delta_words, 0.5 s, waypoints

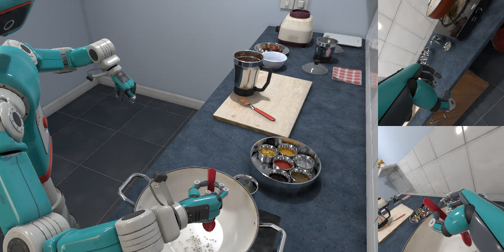R 41 396 354, 26 22 94, 97 -3 -26, 4, tips 12 20 72, 12 39 74, 5 29 42, -7 28 38, -14 27 34. L -193 470 750, 0 100 0, -85 0 52, 16, tips 10 -13 72, 11 -48 73, 4 -29 49, -6 -27 43, -14 -26 39. Camera 655, 0 60 80, 100 0 0

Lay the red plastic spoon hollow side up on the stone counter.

R left 25 up 38 away 72 tipnear 2 cw 3 close 4t500503499i500497498m500500503r500499502l501499502 L right 0 close 1t501500500m500500500l500500500
